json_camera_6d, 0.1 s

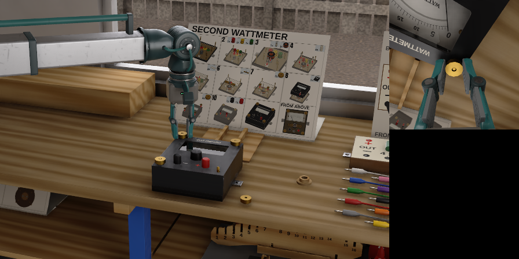R -31 4 1625, -1 93 38, -98 7 -19, 23. Base. Camera 702, 1 -93 -38
{"arm": {"position": [-0.031, 0.004, 1.625], "rotation": [0.208, 0.370, -0.905, -0.978, 0.072, -0.195], "gripper": 0.023}, "base": [0.000, 0.000, 0.000]}

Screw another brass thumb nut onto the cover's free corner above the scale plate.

{"arm": {"position": [-0.031, 0.003, 1.624], "rotation": [-0.454, 0.334, -0.826, -0.891, -0.177, 0.419], "gripper": 0.013}, "base": [0.000, 0.000, 0.000]}
